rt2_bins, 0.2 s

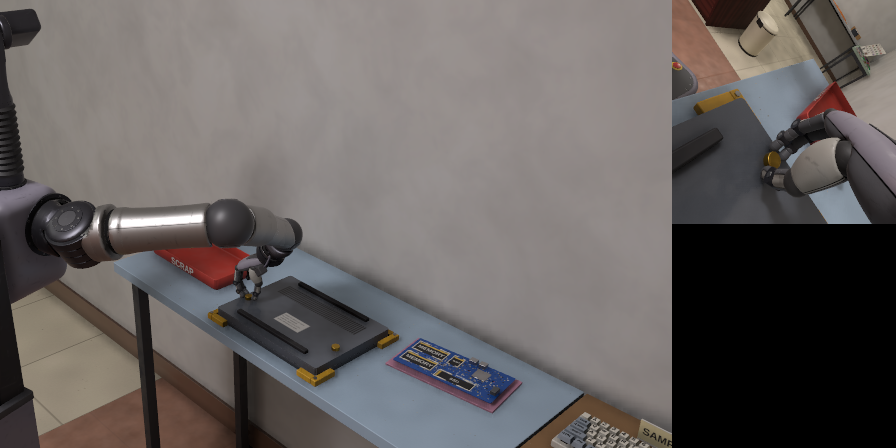R 440 -266 42, 1 0 -100, 7 100 0, 16, tips 12 25 104, 20 54 105, 5 53 105, -8 33 55. Base. Camera -872 -1253 991, 78 46 -43, 51 -86 3

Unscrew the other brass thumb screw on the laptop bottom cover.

0 128 128 128 127 128 136 255 128 130 128 128 126 128 128 126 128 128 128 128 128 128 128
